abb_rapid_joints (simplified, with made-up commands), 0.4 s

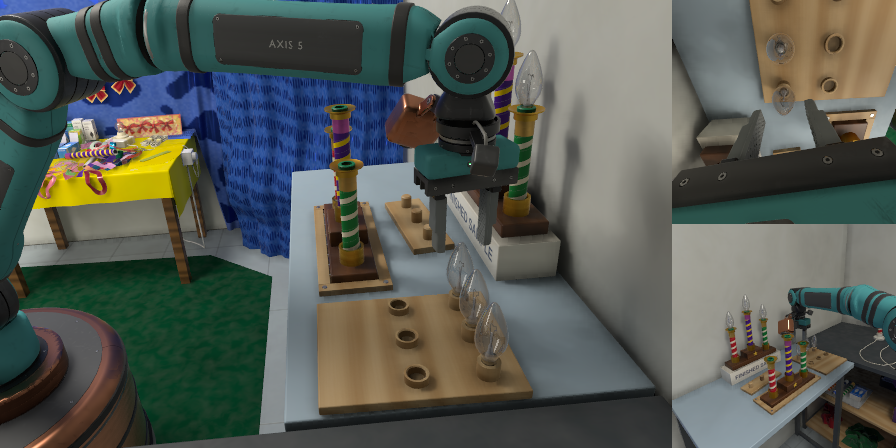R joints 21 35 60 0 85 -118, 928 -342 116, 0 0 -100, -99 -12 0, 50. Camera 739 -896 430, 5 89 -45, 99 -9 -6
MoveAbsJ [21.0,34.5,59.9,-0.3,85.1,-118.0], v10, fine, tool0;
g_MoveTo 49.8;

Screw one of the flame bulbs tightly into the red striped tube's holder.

MoveAbsJ [21.0,34.9,64.2,-0.3,80.5,-118.0], v150, fine, tool0;
g_MoveTo 46.8;
